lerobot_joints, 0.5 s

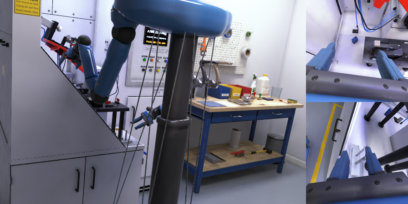R joints 26 -2 75 58 -84 32, 435 -180 855, 33 78 -53, 83 3 56, 38. L joints 8 17 135 4 -105 163, 564 269 1246, 74 3 -67, -12 -98 -18, 94. Torso joints 803. Base. Camera -1129 1011 1457, 74 -63 -21, -63 -77 11
{"right_j1.pos": 26.3, "right_j2.pos": -2.4, "right_j3.pos": 75.1, "right_j4.pos": 58.5, "right_j5.pos": -84.0, "right_j6.pos": 31.9, "right_grip.pos": 40, "left_j1.pos": 8.2, "left_j2.pos": 17.3, "left_j3.pos": 135.3, "left_j4.pos": 4.2, "left_j5.pos": -104.8, "left_j6.pos": 163.5, "left_grip.pos": 100, "t1.pos": 802.9, "forward.pos": 0.0, "left.pos": 0.0, "turn_left.pos": 0.0}

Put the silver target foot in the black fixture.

{"right_j1.pos": 23.0, "right_j2.pos": -8.9, "right_j3.pos": 76.8, "right_j4.pos": 63.6, "right_j5.pos": -59.7, "right_j6.pos": 72.7, "right_grip.pos": 40, "left_j1.pos": 8.2, "left_j2.pos": 17.3, "left_j3.pos": 135.3, "left_j4.pos": 4.2, "left_j5.pos": -104.8, "left_j6.pos": 163.5, "left_grip.pos": 100, "t1.pos": 802.9, "forward.pos": 0.0, "left.pos": 0.0, "turn_left.pos": 0.0}
